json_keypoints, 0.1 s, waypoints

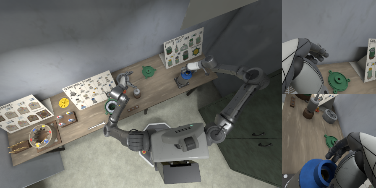R 614 -234 224, 2 0 -100, 19 98 1, 66, tips 12 10 134, 26 92 135, 7 92 135, -11 44 71. L 555 240 291, 19 -74 -64, -97 -26 0, 104, tips 8 15 130, 25 -117 132, 7 -117 133, -12 -118 128. Base. Camera 97 202 1436, 28 -1 -96, -7 -100 -1
{"right": {"points": [611.6, -234.3, 344.3, 605.4, -276.2, 224.1, 622.1, -192.0, 224.6], "thumb": [11.9, 9.7, 133.8], "index": [25.7, 91.5, 135.4], "middle": [6.9, 92.1, 135.3], "ring": [-11.0, 43.5, 71.3]}, "left": {"points": [532.0, 329.3, 368.2, 495.4, 224.5, 291.4, 615.0, 256.2, 290.8], "thumb": [8.2, 14.8, 130.4], "index": [25.3, -117.3, 131.7], "middle": [6.8, -117.3, 132.7], "ring": [-11.7, -117.9, 128.4]}, "base": [0.0, 0.0, 0.000]}

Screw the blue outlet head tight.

{"right": {"points": [612.7, -236.2, 342.8, 634.0, -273.4, 222.8, 593.2, -198.0, 222.8], "thumb": [11.9, 9.8, 133.8], "index": [25.9, 92.0, 135.4], "middle": [6.9, 91.9, 135.3], "ring": [-11.0, 43.5, 71.4]}, "left": {"points": [532.2, 329.4, 367.9, 495.9, 224.7, 291.2, 614.7, 256.1, 290.5], "thumb": [8.3, 15.2, 129.7], "index": [25.3, -117.6, 131.6], "ring": [-11.7, -117.3, 128.9]}, "base": [0.0, 0.0, 0.001]}
